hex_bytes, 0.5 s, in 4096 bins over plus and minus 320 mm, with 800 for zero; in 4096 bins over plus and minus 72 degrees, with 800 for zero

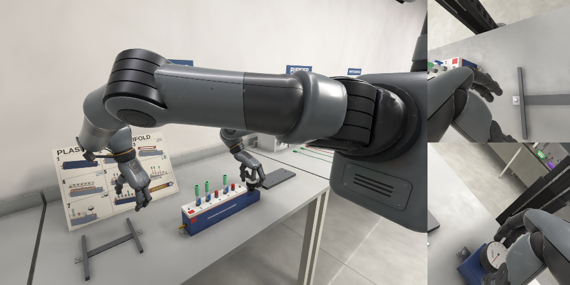R 149 402 723, 0 100 -1, 79 0 -61, 54, tips 17 12 124, 27 82 124, 6 82 125, -13 41 67. L -283 358 545, -38 90 22, -84 -44 31, 72, tips 17 -2 124, 28 -91 125, 6 -91 125, -13 -41 67. Base. Camera 491, -1 30 95, 100 2 0

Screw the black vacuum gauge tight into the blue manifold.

8018018017FF7FE8219628008318008017D78008007C98008008008008008008008008008003F7800800800800800800800800800800800800800800800
